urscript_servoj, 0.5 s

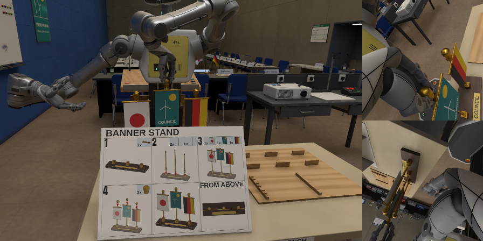R joints -10 53 20 89 -53 100 -76, 407 -428 293, 23 91 33, -10 36 -93, 104, tips 9 -10 133, 25 112 135, 7 113 135, -11 113 131. L joints 114 20 -104 73 -43 104 21, 482 -51 356, -1 -1 -100, 73 -69 0, 16, tips 16 -32 134, 26 -64 136, 6 -65 135, -11 -58 132. Torso joints 788. Base. Camera 1476 -156 509, -94 16 -31, 16 99 2
servoj([-0.1729, 0.9204, 0.3546, 1.5460, -0.9270, 1.7505, -1.3319]) # right
rq_move(0) # right
set_thumb([0.009, -0.010, 0.133]) # right
set_index([0.025, 0.112, 0.135]) # right
set_middle([0.007, 0.113, 0.135]) # right
set_ring([-0.011, 0.113, 0.131]) # right
servoj([1.9858, 0.3523, -1.8069, 1.2798, -0.7495, 1.8218, 0.3610]) # left
rq_move(216) # left
set_thumb([0.016, -0.032, 0.134]) # left
set_index([0.026, -0.064, 0.136]) # left
set_middle([0.006, -0.065, 0.135]) # left
set_ring([-0.011, -0.058, 0.132]) # left
set_torso([0.788])
set_base([0.000, 0.000, 0.0000])

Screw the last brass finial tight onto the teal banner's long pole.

servoj([-0.1695, 0.9206, 0.3516, 1.5455, -0.9285, 1.7485, -1.3296]) # right
servoj([2.1696, 0.3438, -1.8101, 1.5561, -1.1888, 1.6847, -0.4410]) # left
rq_move(252) # left
set_thumb([0.018, -0.054, 0.126]) # left
set_index([0.023, -0.049, 0.130]) # left
set_middle([0.006, -0.060, 0.134]) # left
set_ring([-0.011, -0.059, 0.132]) # left
set_base([0.000, 0.000, -0.0001])
